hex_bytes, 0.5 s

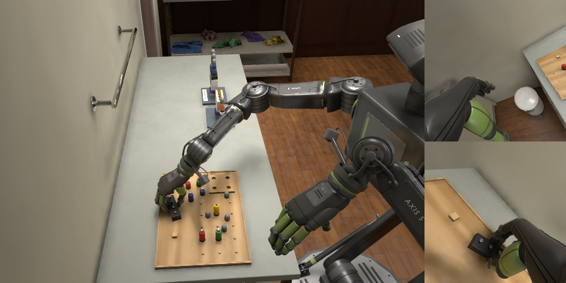R -142 921 851, 0 100 1, -95 0 -32, 24, tips 15 27 124, 24 66 125, 6 67 125, -10 40 60, -21 40 54. L 172 614 489, 0 100 0, 96 0 28, 96, tips 15 12 123, 21 -106 124, 4 -106 125, -13 -107 122, -28 -104 102. Base. Camera 949, -1 61 79, 100 1 0

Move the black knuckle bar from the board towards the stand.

6AC6BD5967EC7ED5FCE738008008008008008008008008007F58157F27FA80F7EC7FE801800800800800000800800800800800800800800800800800800800800800800800800
